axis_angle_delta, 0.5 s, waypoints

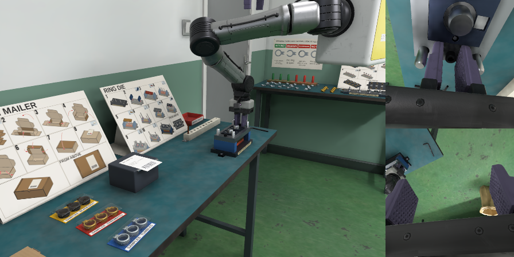R 598 -170 1393, 0 0 -100, 0 -100 0, 94. L 363 196 891, 0 0 -100, 96 28 0, 19. Base. Camera -418 1217 1271, 69 -65 -31, -68 -73 0

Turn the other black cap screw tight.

right position: 0.0 0.0 0.0
left position: 0.1 0.1 2.2; rotation: 0.00 0.00 1.00 17.1
base: 0.0 0.0 0.0
